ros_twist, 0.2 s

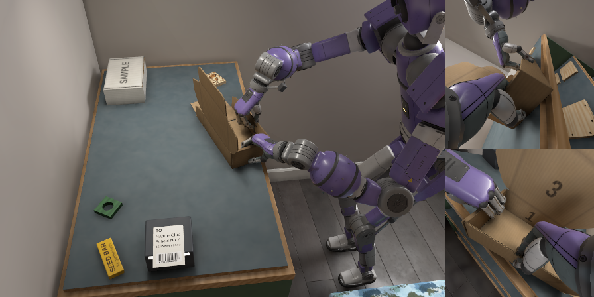R 552 -52 922, -20 -2 -98, 93 31 -20, 0, tips 15 34 124, 20 45 122, 4 47 122, -11 46 120. L 580 85 906, 52 -18 -83, -30 87 -38, 4, tips 13 -34 123, 21 -51 125, 5 -54 125, -13 -58 122. Base. Camera 772 963 1796, -9 -72 -69, -99 12 0

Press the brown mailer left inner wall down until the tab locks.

right_twist: {linear: {x: 0.000, y: 0.000, z: 0.000}, angular: {x: 0.00, y: 0.00, z: 0.00}}
right_gripper: {position: 0.000}
right_thumb: {thumb_x: 0.000, thumb_y: 0.000, thumb_z: 0.000}
right_index: {index_x: 0.000, index_y: 0.000, index_z: 0.000}
right_middle: {middle_x: 0.000, middle_y: 0.000, middle_z: 0.000}
right_ring: {ring_x: 0.000, ring_y: 0.000, ring_z: 0.000}
left_twist: {linear: {x: -0.002, y: 0.005, z: 0.004}, angular: {x: -0.23, y: -0.08, z: 0.00}}
left_gripper: {position: 0.000}
left_thumb: {thumb_x: 0.005, thumb_y: -0.004, thumb_z: -0.001}
left_index: {index_x: 0.003, index_y: -0.008, index_z: 0.002}
left_middle: {middle_x: 0.000, middle_y: 0.000, middle_z: 0.000}
left_ring: {ring_x: 0.000, ring_y: 0.000, ring_z: 0.000}
cmd_vel: {linear: {x: 0.000, y: 0.000}, angular: {z: 0.00}}
